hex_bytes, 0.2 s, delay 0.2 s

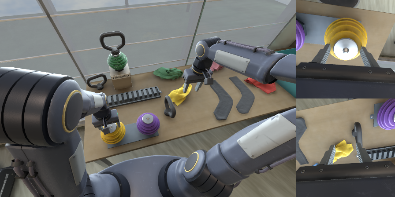R 213 474 411, -1 100 0, -98 -1 -18, 52. L -195 614 273, 0 100 0, -96 0 -29, 76. Base. Camera 756, 0 80 60, 100 0 0

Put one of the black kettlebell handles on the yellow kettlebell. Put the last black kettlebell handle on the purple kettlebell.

7A588B8D77FE8027C88677F58017048008008004FD800800800
